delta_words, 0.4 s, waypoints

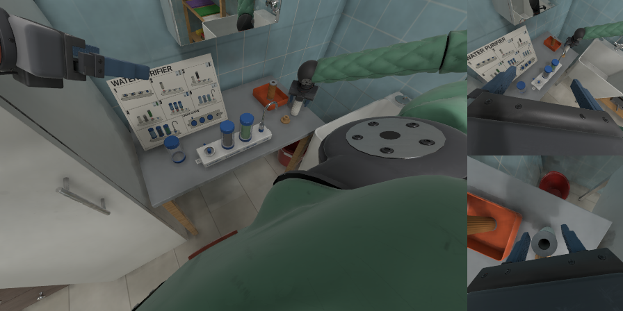R 321 591 708, 15 93 33, 90 0 -43, 62. L -195 161 291, 40 59 70, 87 0 -49, 110. Camera 664, 0 83 55, 100 0 0

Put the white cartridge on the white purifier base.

R left 1 tipaway 0 close 34 L right 0 tipaway 0
